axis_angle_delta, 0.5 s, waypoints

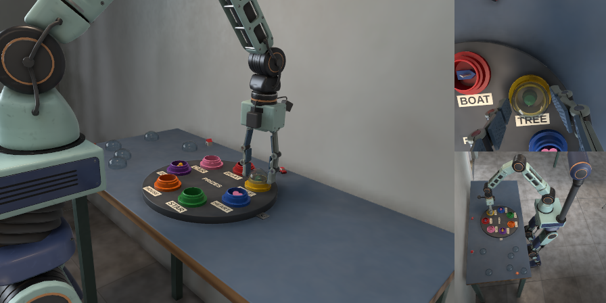R 505 -116 61, 0 0 -100, 16 -99 0, 63. Base. Camera -154 -673 412, 66 68 -33, 73 -69 4

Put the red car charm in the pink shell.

position: 0.7 0.2 2.4; rotation: 0.00 0.00 1.00 7.9
base: 0.0 0.0 0.0
